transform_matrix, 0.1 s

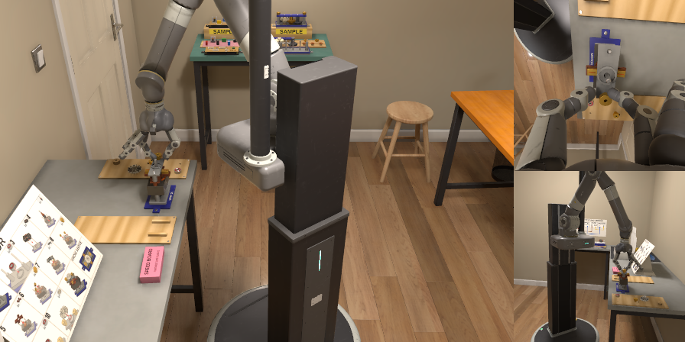R 396 247 983, 0 1 -100, 59 81 1, 20, tips 0 -18 174, 30 123 159, 0 25 179, -30 124 157. Base. Camera -1010 835 1863, 69 -49 -54, -58 -82 -1
matrix: -0.810 0.586 0.002 0.396 0.586 0.810 0.008 0.247 0.003 0.007 -1.000 0.983; gripper: 0.020; thumb: 0.000 -0.018 0.174; index: 0.030 0.123 0.159; middle: 0.000 0.025 0.179; ring: -0.030 0.124 0.157
base: 0.000 0.000 0.000

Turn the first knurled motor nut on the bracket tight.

matrix: -0.808 0.589 -0.002 0.413 0.589 0.808 0.001 0.241 0.002 0.000 -1.000 0.982; gripper: 0.019; thumb: 0.000 -0.022 0.176; index: 0.030 0.125 0.157; middle: 0.000 0.020 0.177; ring: -0.030 0.125 0.157
